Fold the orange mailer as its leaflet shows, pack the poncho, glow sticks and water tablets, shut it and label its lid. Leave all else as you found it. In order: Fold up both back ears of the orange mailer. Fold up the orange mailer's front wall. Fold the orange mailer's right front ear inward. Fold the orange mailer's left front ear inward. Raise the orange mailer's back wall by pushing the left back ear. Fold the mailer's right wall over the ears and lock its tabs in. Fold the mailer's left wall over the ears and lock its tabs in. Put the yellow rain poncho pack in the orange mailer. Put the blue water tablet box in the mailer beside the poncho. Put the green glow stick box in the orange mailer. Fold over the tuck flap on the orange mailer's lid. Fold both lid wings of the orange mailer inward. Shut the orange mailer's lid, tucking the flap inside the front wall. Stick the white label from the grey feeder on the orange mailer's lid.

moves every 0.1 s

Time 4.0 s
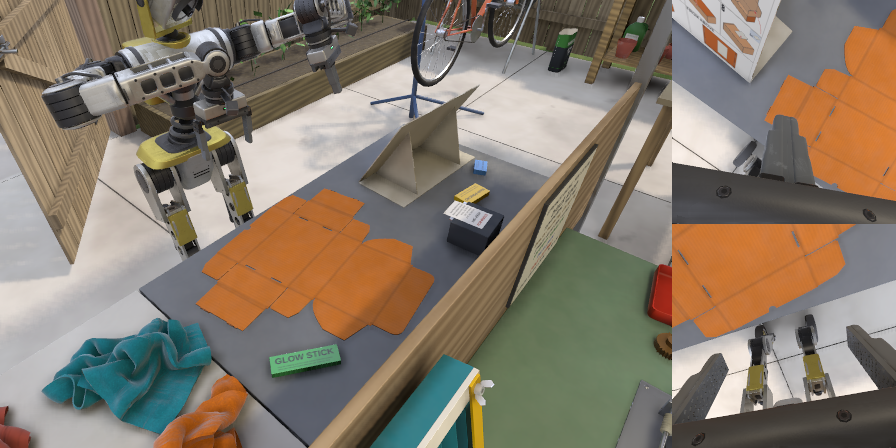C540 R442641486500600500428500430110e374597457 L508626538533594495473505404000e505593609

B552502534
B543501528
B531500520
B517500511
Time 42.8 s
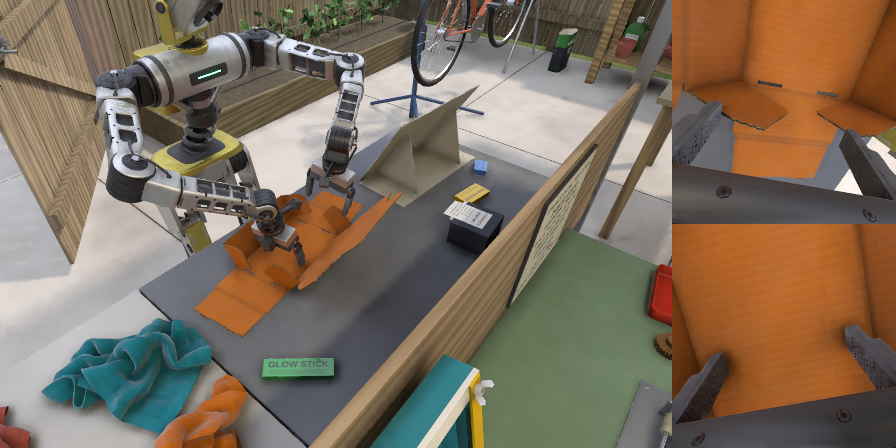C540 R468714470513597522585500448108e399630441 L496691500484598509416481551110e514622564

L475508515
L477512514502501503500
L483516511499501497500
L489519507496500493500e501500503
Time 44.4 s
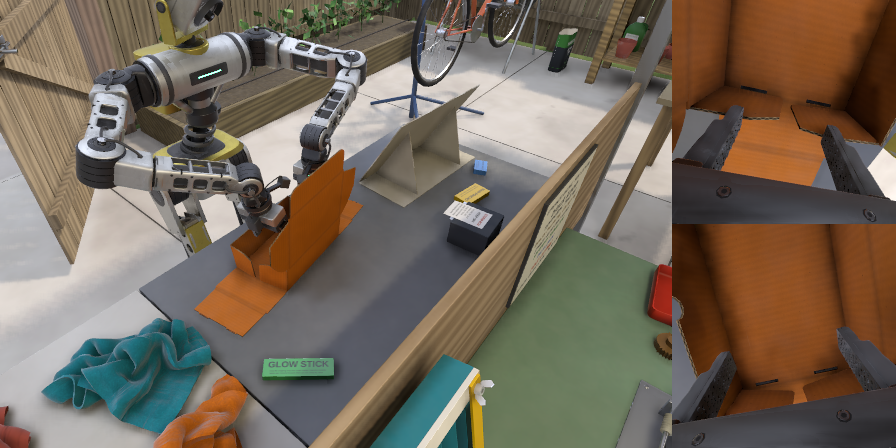C540 R462692463516597517585495448082e389618436 L489696502498600500415498552073e515621567

R474483461492498499500
R471495457491498500489e466491495
R469505456493498502500e469496497
R469511456494498504488e474500498
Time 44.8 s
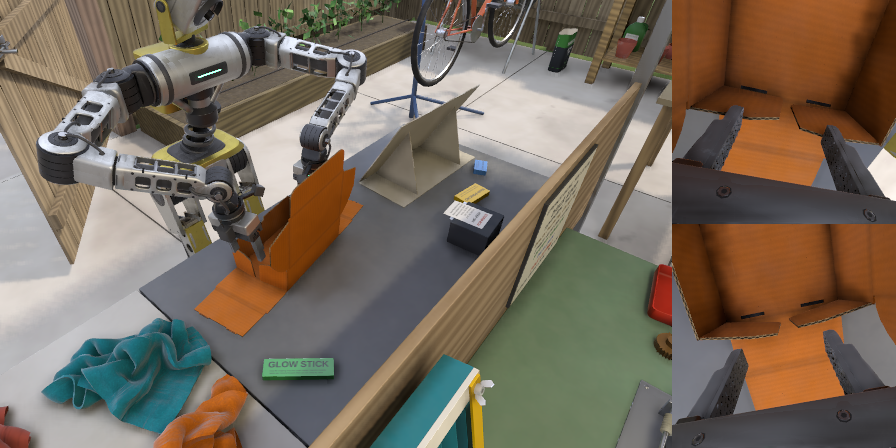C540 R449690445515599506587490451059e374614434 L489696502498600500415498552073e515621567

R470516456494497505500e480503499
R472517456495497506500e485502500
R473517456497497507500
R474517456498497508500
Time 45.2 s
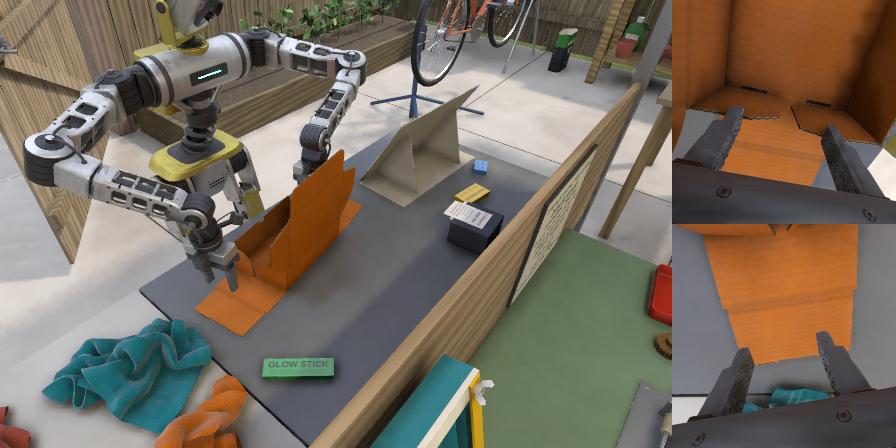C540 R436697426506600501590495456059e367615434 L489696502498600500415498552073e515621567

R476521458499497508500
R481526463501498507500
R489533477501499504500
R497535490e514513500
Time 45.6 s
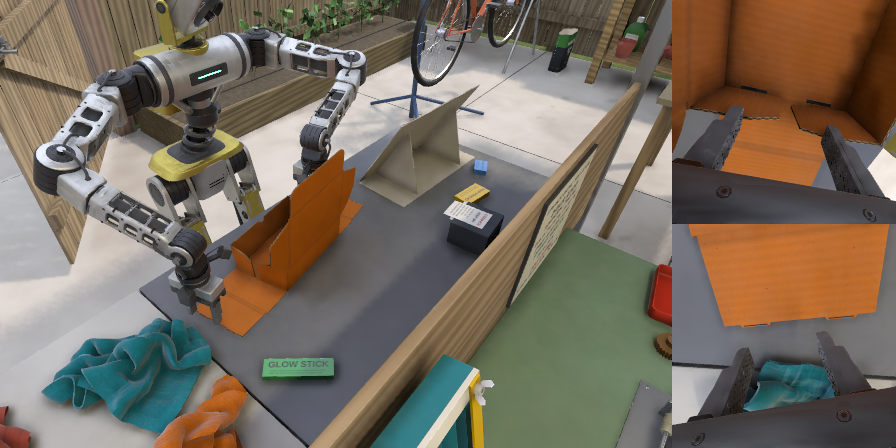C540 R428709413498600502591503458059e369620434 L489696502498600500415498552073e515621567

R501527497
R502516499
R501508500
R501503500
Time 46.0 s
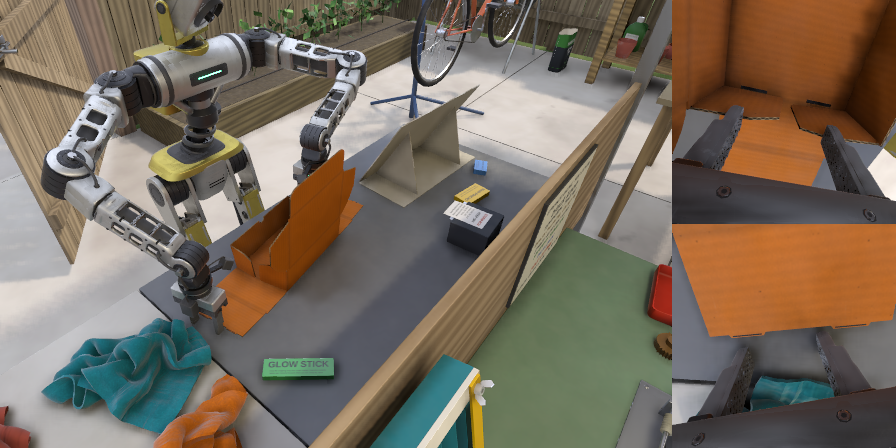C540 R428715413498600501591502458059e372623435 L489696502498600500415498552073e515621567

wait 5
R501501500
hold
hold
hold
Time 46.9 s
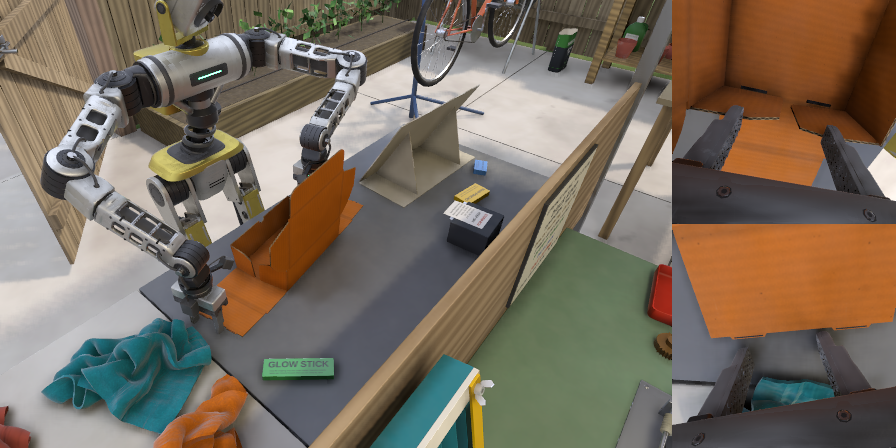C540 R428715413498600501591502458059e372623435 L489696502498600500415498552073e515621567

L500516501502500501500
L501515499501500500493
L501515499501500501500
L501516501502500502489
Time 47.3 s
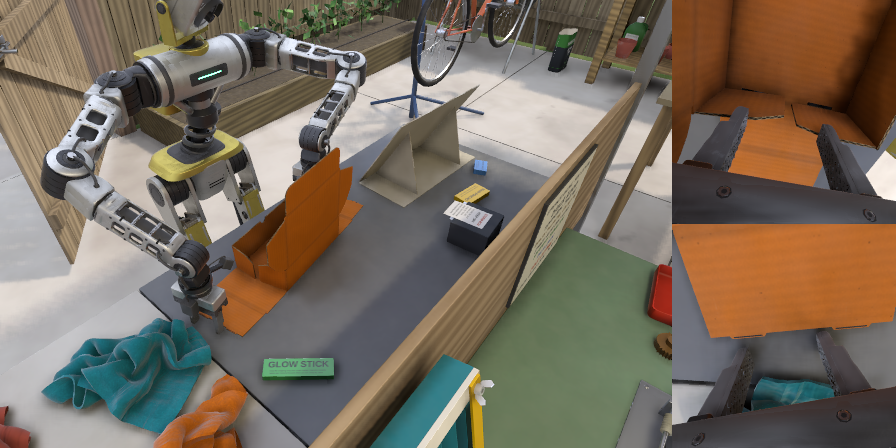C540 R428715413498600501591502458059e372623435 L489696502499600500415499552059e515622566

L501514502
hold
hold
R505502505 L501514502
R508503509 L501515502
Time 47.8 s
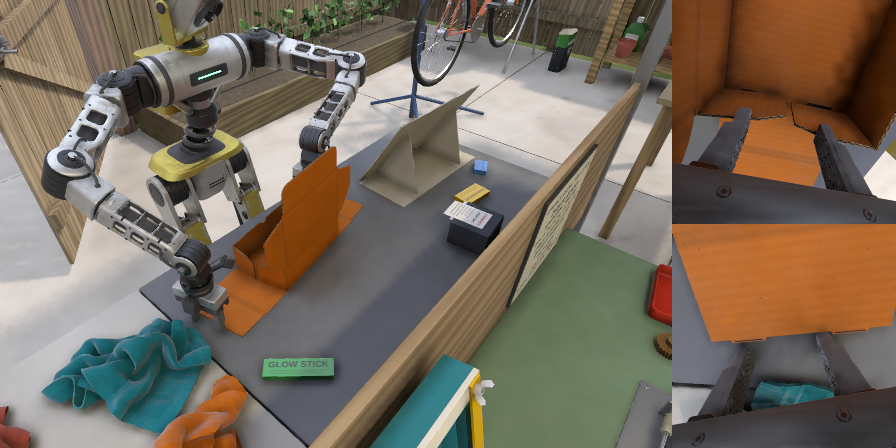C540 R429715414498600501591502458058e372623435 L489696502499600500415499552059e515622566

R506502507 L501516502
hold
R505499506
R505497505501498499500
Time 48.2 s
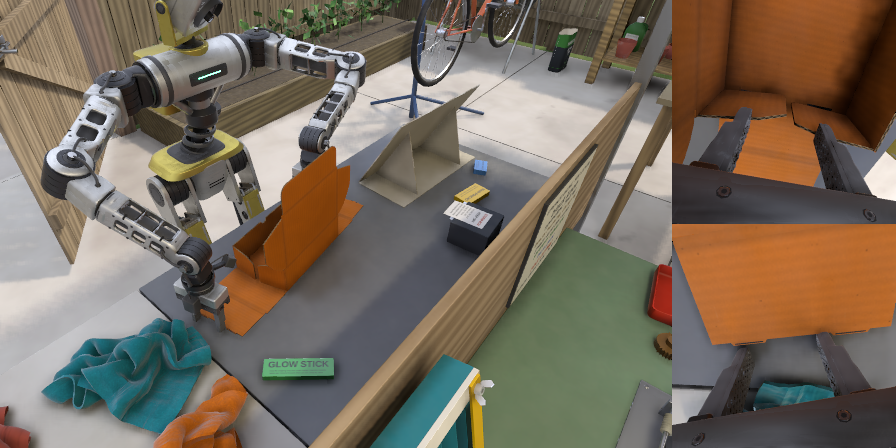C540 R429714414498600500590502457059e372623435 L488697501499600500415499552059e515622566

R505496506500498495500
R506496506498498491500
R506497506497499490500
R507498506498500490500
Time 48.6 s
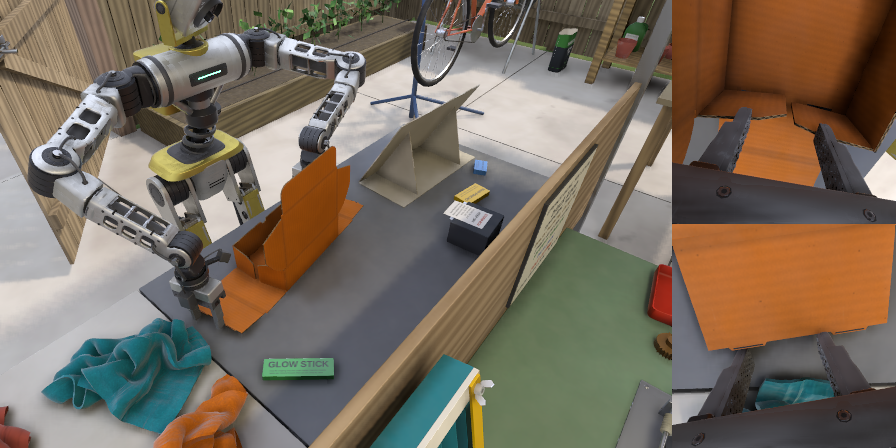C540 R429713414508599494589490456058e366622435 L488697501499600500415499552059e515622566

R506499507499504493500
R506498507500509496500
R504496504500513497500
R504493501501514498500
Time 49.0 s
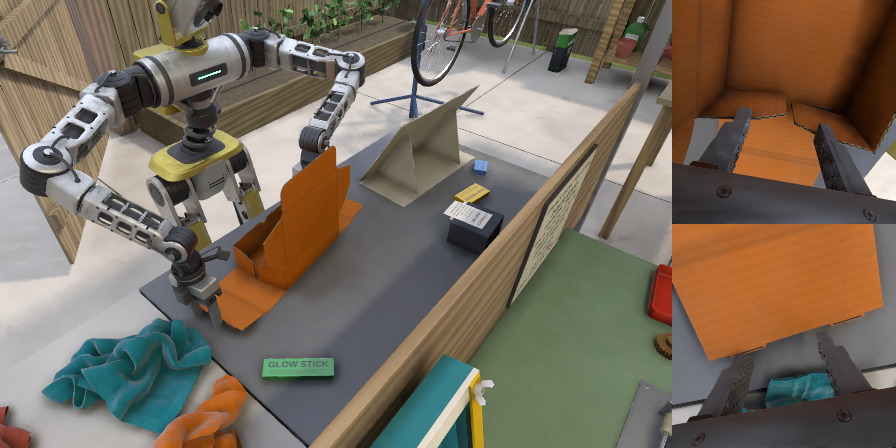C540 R429711415512599490582484445059e362621435 L489697501499600500415499552059e515622566

R506490505504507502500
R509488509506499505500
R511489512507495506500
R513491514506495506500
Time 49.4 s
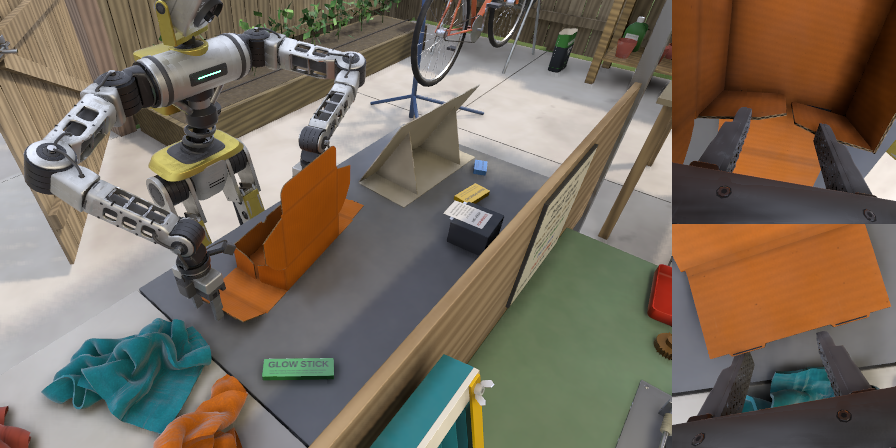C540 R430706417503600496583495444059e365620435 L489697501499600500415499552059e515622566

R515497518505496505500e519496499
R517504522503497502500
R517509523
R515512523501502500500
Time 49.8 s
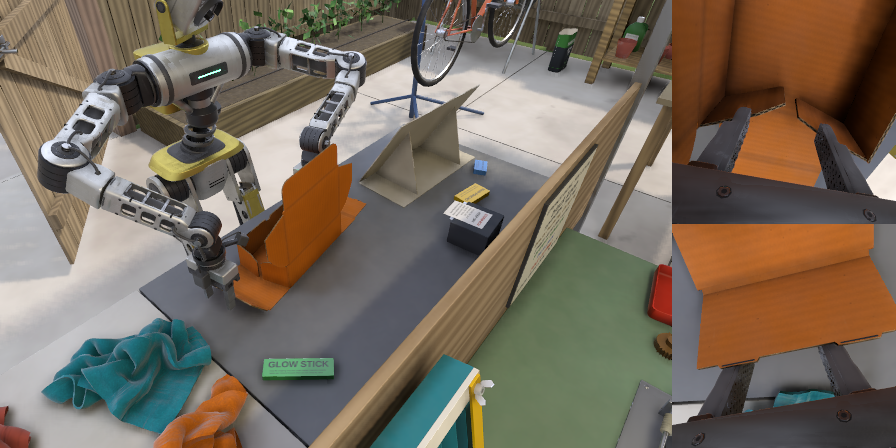C540 R435706424500600499585500447059e372619434 L489697501500600500415500552060e515622566

R513513521502507500500
R511515521502514500500
R505508516501526500500
R499481506499536500500e492489499
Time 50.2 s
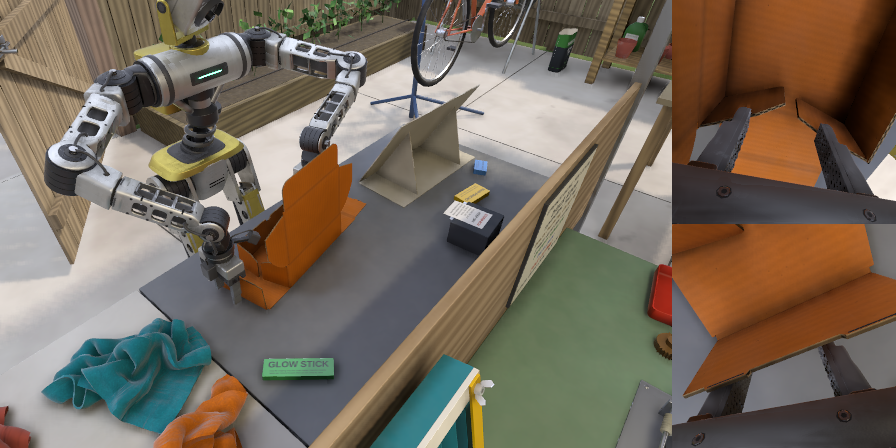C540 R438706431500600500567500426059e374620434 L489697501500600499415500552061e515622566

R497471509500540500500e490486499
R499474515500541500500e491487499
R501479521500542500500
R503483526501542500500
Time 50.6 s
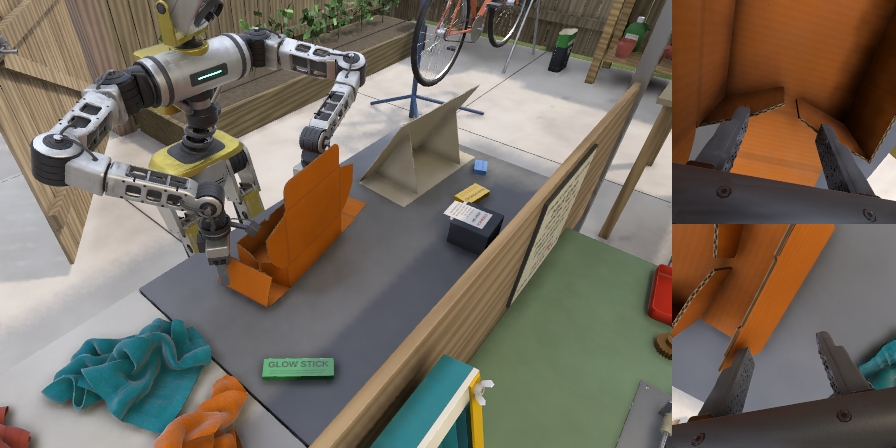C540 R437695439500600499512499401058e370615434 L489697501500600499415500552062e515622566

R504489529501541500500
R505495530501540500500
R505500529501536500500e510500500
R508503526500530500500e514499500
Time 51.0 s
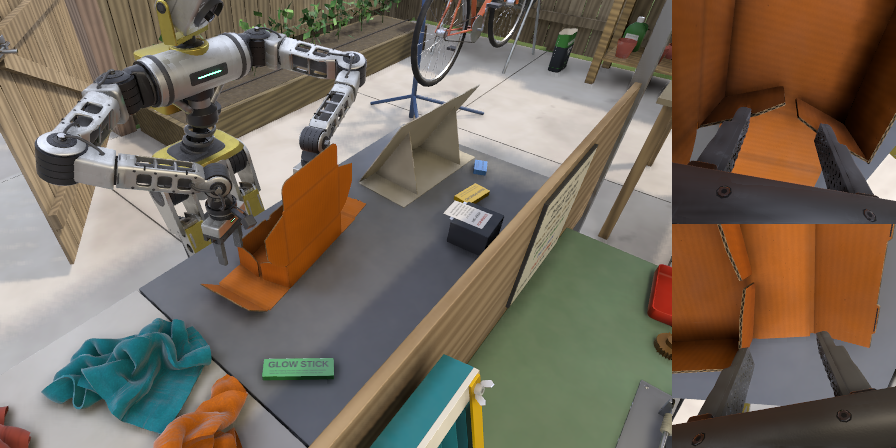C540 R439693452501600500457500410059e373614434 L489697501500600499415500552060e515622566

R521507517498518496500e520501500
R533512506496506492497
R531518498493501488500
R524523494491500485492
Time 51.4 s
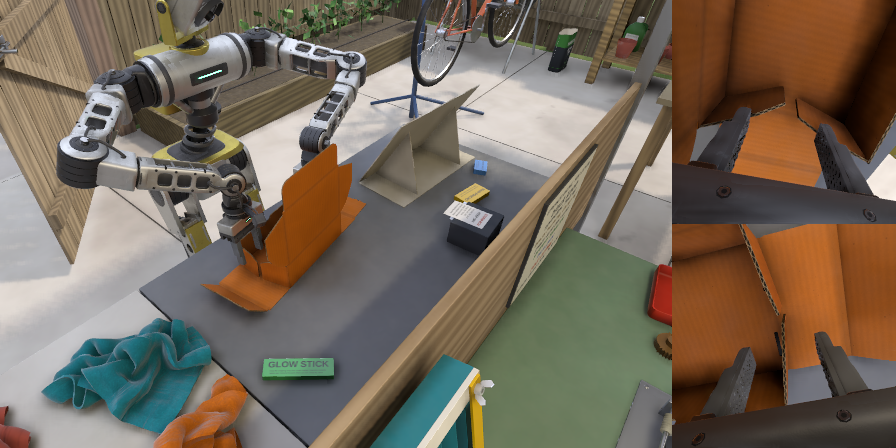C540 R451699454514599491447499415048e381617435 L489697501500600499415500552060e515622566

R518525493491500484500
R515525493491499485493
R511522495493499488500
R507517496496500492492
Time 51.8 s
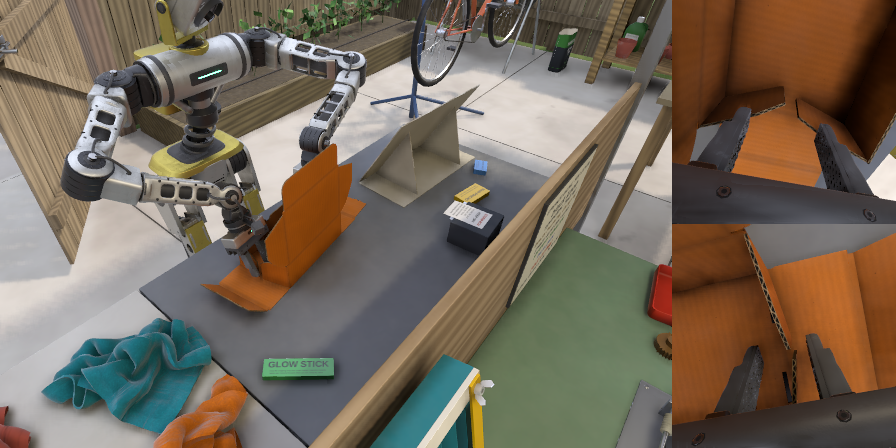C540 R457709452533592480448500415033e381624435 L489697501500600499415500552060e515622566

R502510495
R499505494500500499487
R498502494
R498501495500500500488
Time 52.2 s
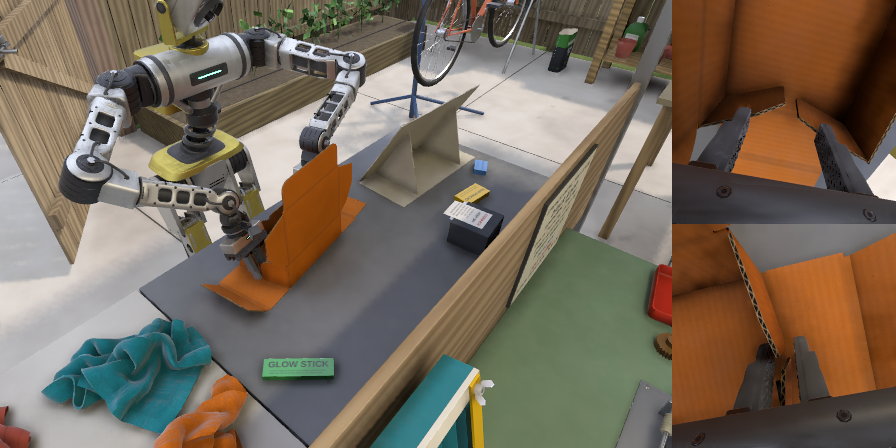C540 R456710450535591479448500415008e379626435 L489697501500600499415500552060e515622566

hold
R500501498
hold
hold
R501501500500500500522
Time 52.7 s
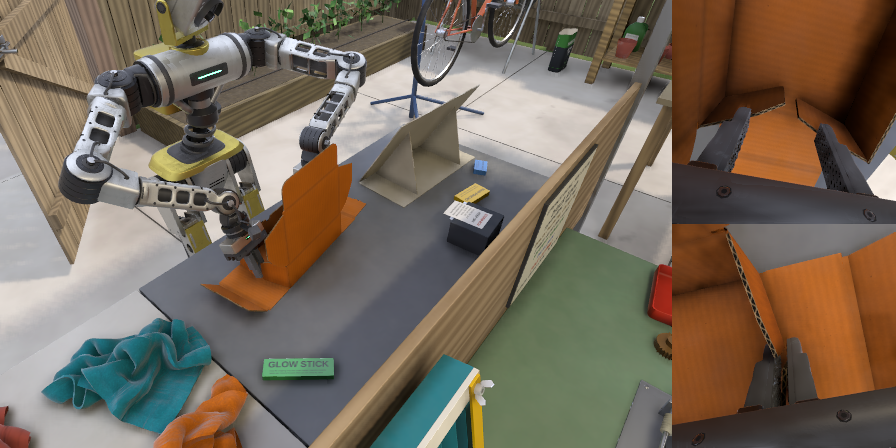C540 R456710450535591478448500415008e379626435 L489697501500600499415500552060e515622566

R503500503500500500527
R504497505
R504492506501501501500
R500479505505501507500e507483499
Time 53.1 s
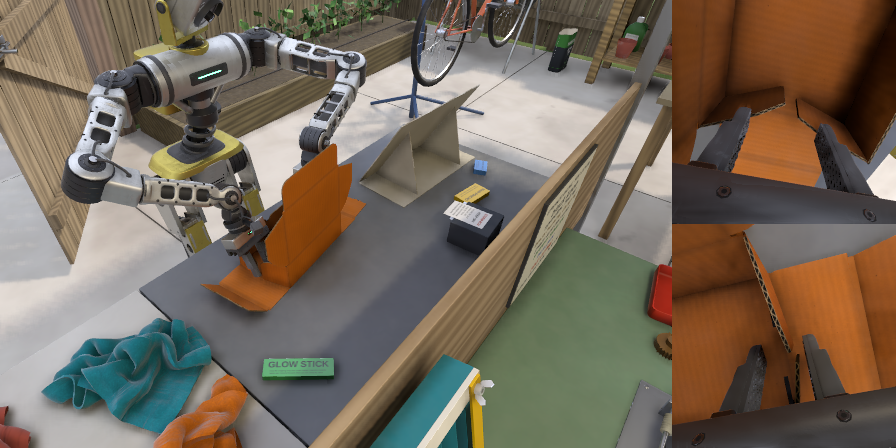C540 R457707452533592479447500415035e380626435 L489697501500600499415500552060e515622566

R496466504508500513500e507471498 L499514504
R495459503509499516500 L500514506
R494459502509497516503 L501514507
R488464494505486511500 L502514509
